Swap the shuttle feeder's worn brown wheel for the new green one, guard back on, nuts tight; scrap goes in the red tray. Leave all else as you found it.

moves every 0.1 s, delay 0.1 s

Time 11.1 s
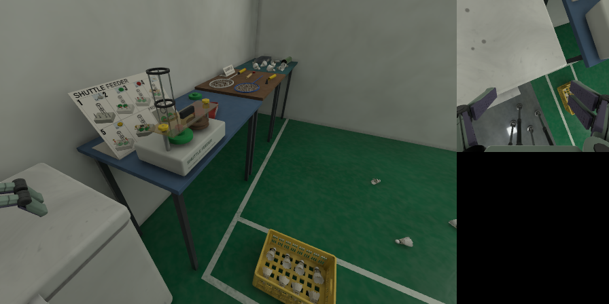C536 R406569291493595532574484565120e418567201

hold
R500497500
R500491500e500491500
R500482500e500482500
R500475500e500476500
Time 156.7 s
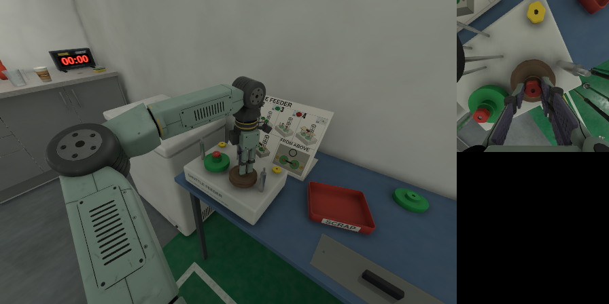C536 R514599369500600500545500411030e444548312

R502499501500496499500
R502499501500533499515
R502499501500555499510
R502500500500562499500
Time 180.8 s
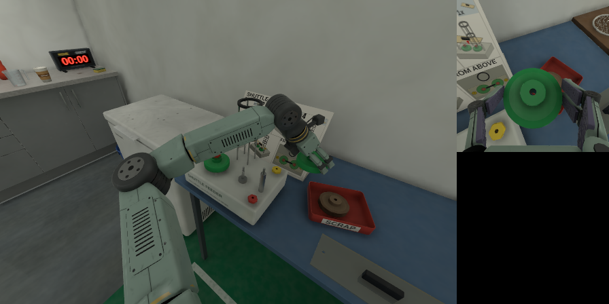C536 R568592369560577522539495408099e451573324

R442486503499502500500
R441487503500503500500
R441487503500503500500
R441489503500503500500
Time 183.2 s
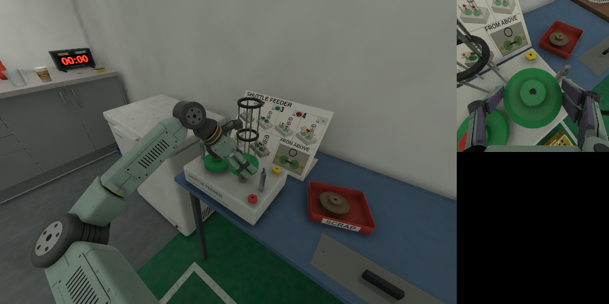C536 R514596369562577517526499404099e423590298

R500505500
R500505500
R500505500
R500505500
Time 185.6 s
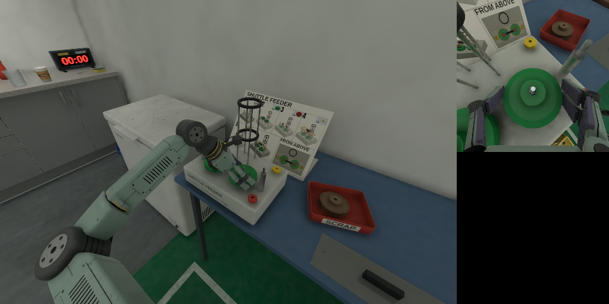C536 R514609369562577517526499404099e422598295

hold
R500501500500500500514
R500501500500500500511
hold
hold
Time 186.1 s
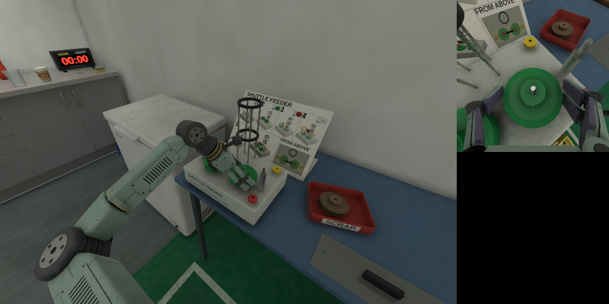C536 R514609369562577517526499404106e422598295

hold
hold
R500496500
R499490500
R498482498500500501500
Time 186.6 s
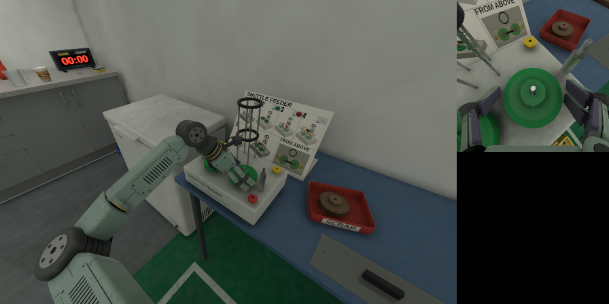C536 R514609369562577517526499404110e422598295

R497475497499499502500
R497473493496497505460
R498478489493495509460
R500486484492493513460
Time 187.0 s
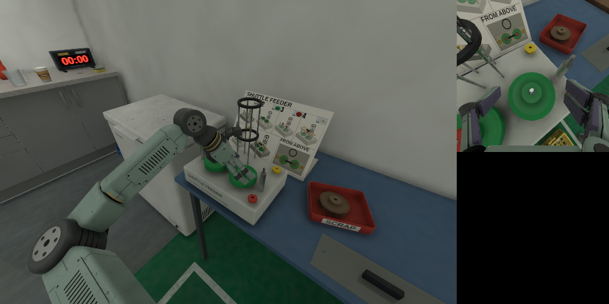C536 R513600367559579516528498404109e422590297

R500492482491492515460
R501497480490491516460
R501500479491491517460
R504504478491490517466
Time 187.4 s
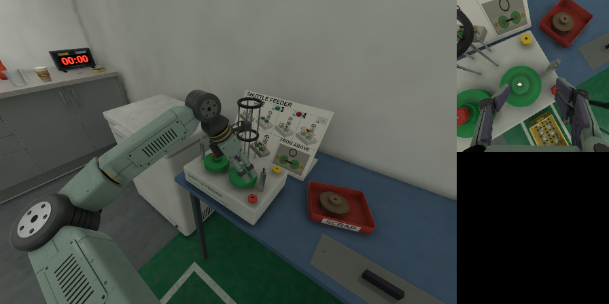C536 R513596360541591511540493408078e424574300

R507506478491487517500
R510509479492485517500
R513510479493483517500
R512510482494485513500
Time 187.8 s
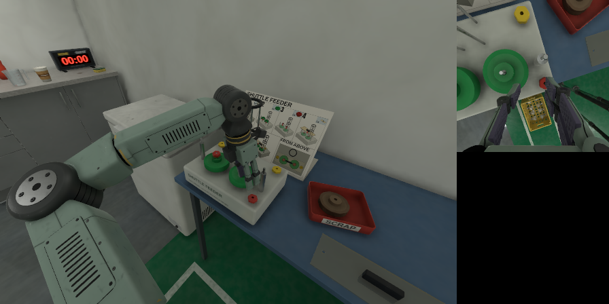C536 R516598351516599505557495418043e430559304

R509508486496489510500
R505505493498493506500
R503501497
hold
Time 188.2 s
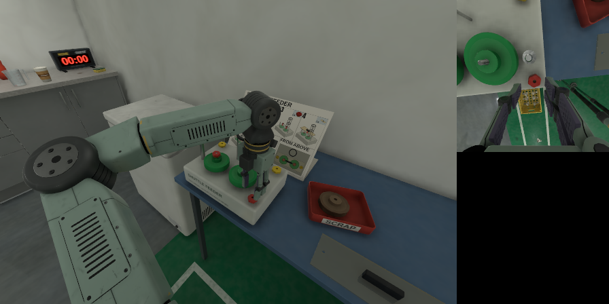C536 R519602346500600500570500429044e437551308

hold
hold
hold
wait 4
R500505500
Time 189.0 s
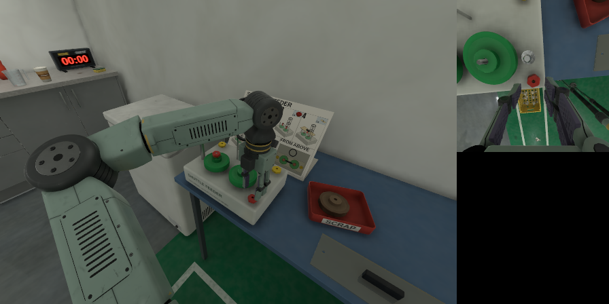C536 R520601345500600500571500429044e438551309

R500510500
R501516500e499510504
R501519500
R501520500
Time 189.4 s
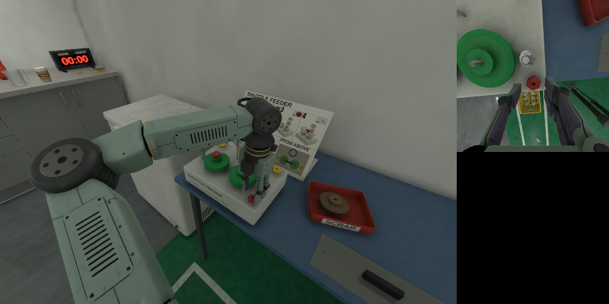C536 R520606345500600500571500429044e437553309

R500517500
R500512500
R500507500
hold
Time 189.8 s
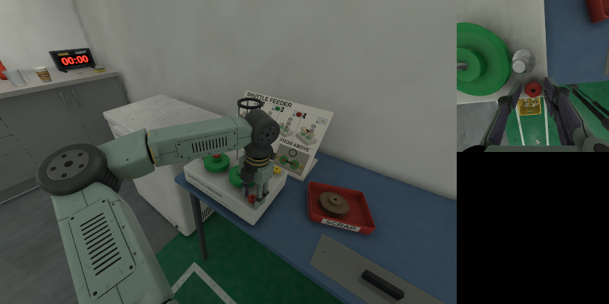C536 R520613346500600500571500429044e437557310

hold
R500500500500499500473
hold
hold
hold
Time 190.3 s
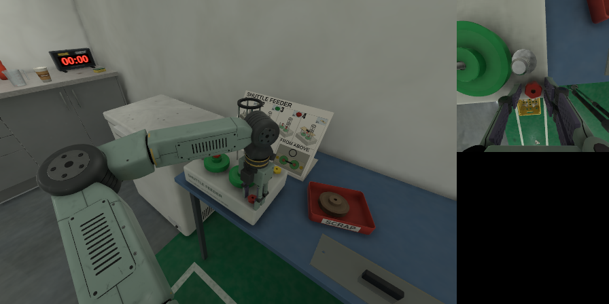C536 R520613345500600500571500430040e437557310

hold
hold
hold
hold
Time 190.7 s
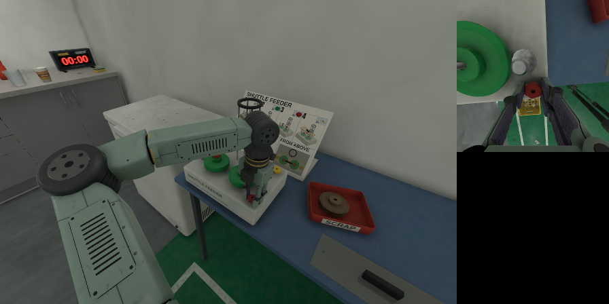C536 R520613345500600500571500430030e437557310

R500499500
R500495500
R499489500
R494478502
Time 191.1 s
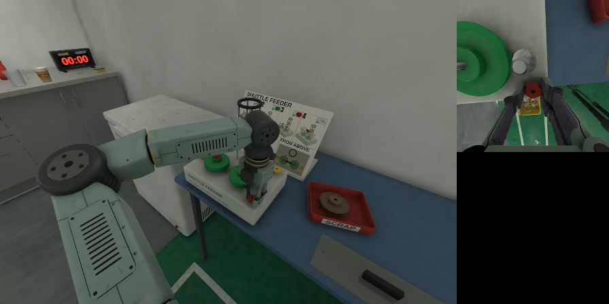C536 R520612345500600500571500430029e437556310

R489469506
R485465514
R485467523499501500500
R489473535
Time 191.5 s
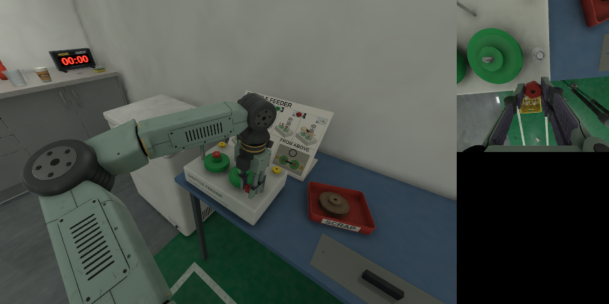C536 R516601348500600500571500430029e436552308

R495483542
R500494540501500501500
R502502532
R502506520
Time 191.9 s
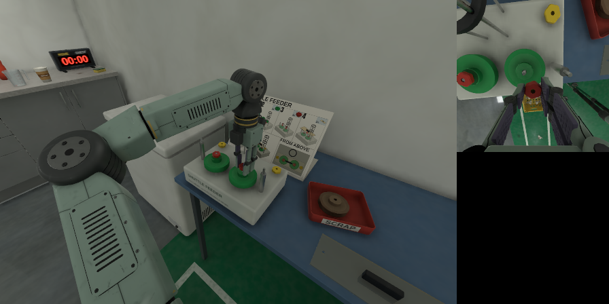C536 R513593363500600499571499429029e442550311

R502508509
R501506503
hold
hold
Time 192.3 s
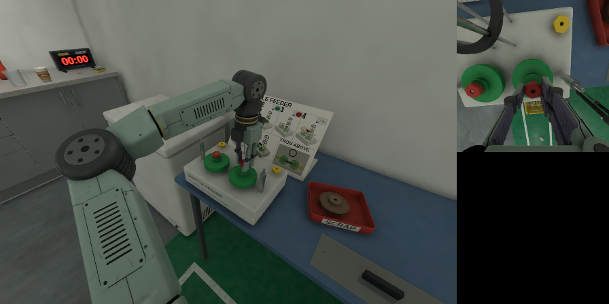C536 R514595369500600500571500429029e444551314

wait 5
R500501500
R500502500
R499504499
R499504499
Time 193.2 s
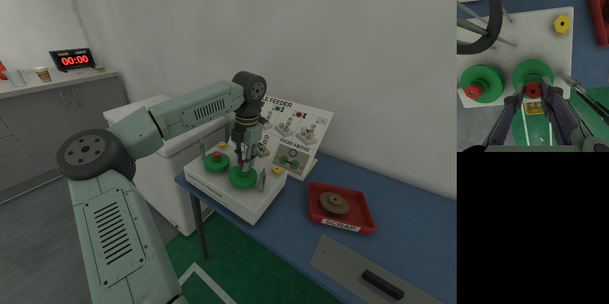C536 R514596369500600500571500429029e444551314

R500505500
R500505500
R500505500
R500504500
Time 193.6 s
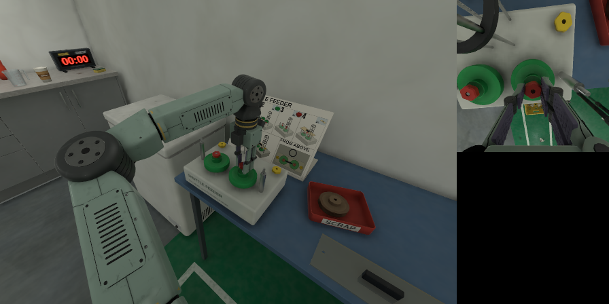C536 R514598368500600500571500429029e443552314

R500504500
R500504500
R500503500
R500502500
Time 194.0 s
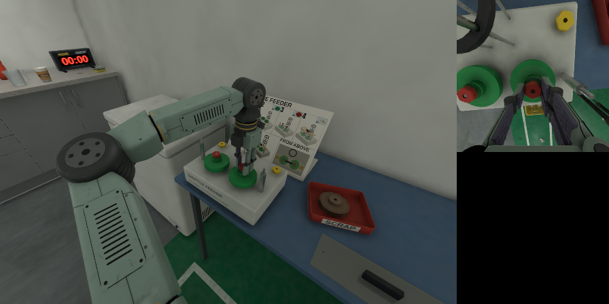C536 R514600369500600500571500429029e443553314

hold
hold
R500501500500521500500
R500501500500541500500
R500501500499552500500
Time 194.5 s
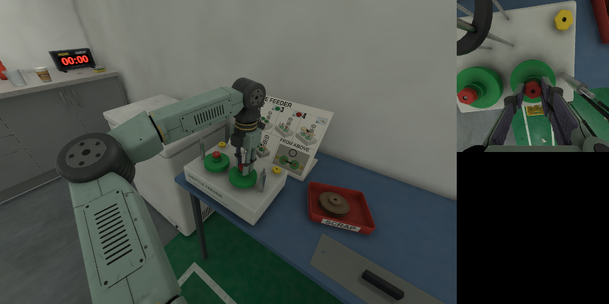C536 R514600369500600500563500423029e443554314

R500501499500556500500e500507502
R500502499500559500500e500501500
R500502499500558501500
R500502499500557501500e500500500
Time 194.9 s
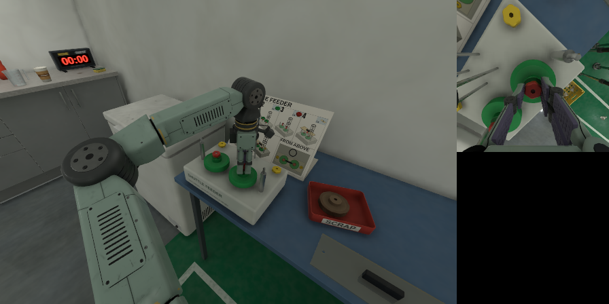C536 R514600369500600500491500400029e443556315

R500502499500557501500e500497499
R500502499500557501500
R499502499500557501500e499505501
R499502499500559500500e499498499
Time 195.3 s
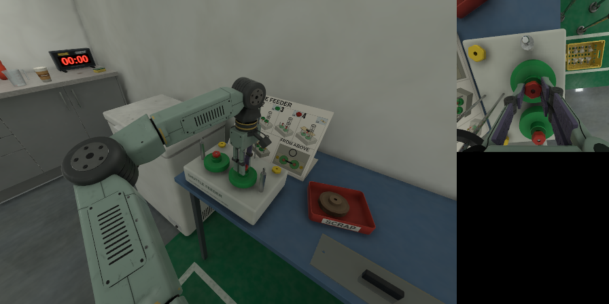C536 R514600369500600500423500437029e443557315

R499502499500557501500
R499502499500558501500
R499502499500557500500
R499502499500549501500
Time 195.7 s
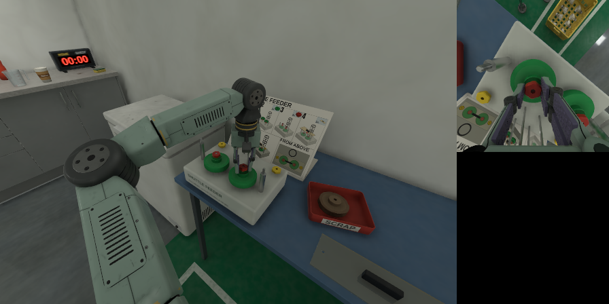C536 R514600369500600500401500514029e443558316

R499502499500536501500
R499502499500501500500
R499502499500466500515
R499502499500445500511
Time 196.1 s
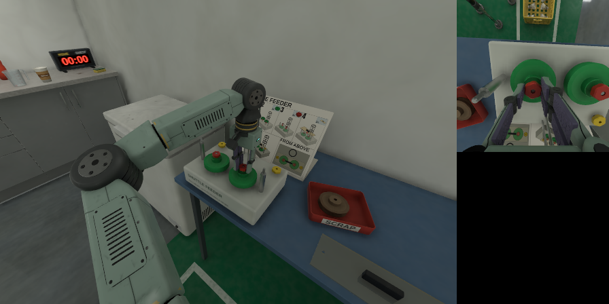C536 R514600369500600500417500555029e443561317

R499502499500438500500
R499502499500436500500
R499502499499436500500
R499500500500437500500
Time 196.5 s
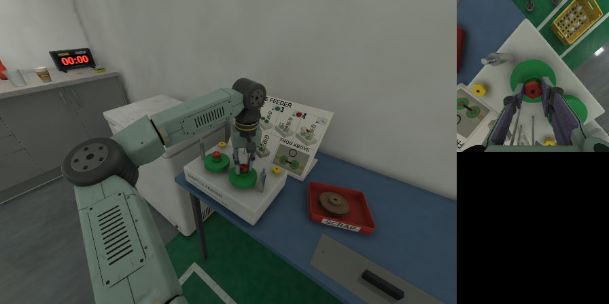C536 R514600369500600500403500477032e443556315

R500499500500438500500e502480493
R500499500500438500500
R500499500500438499500
R500499500500446499500e499499499
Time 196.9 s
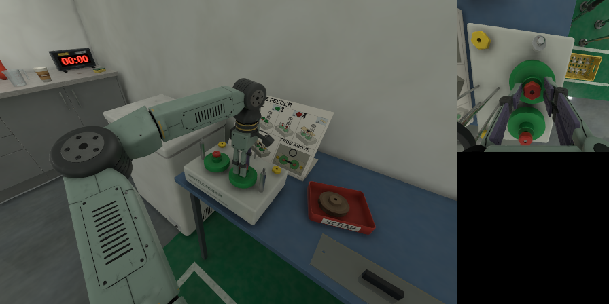C536 R514600368499600500457499410040e444548313

R500499500500460500480
R500500501500497500500
R500500500501533500500
R500500500500555500500
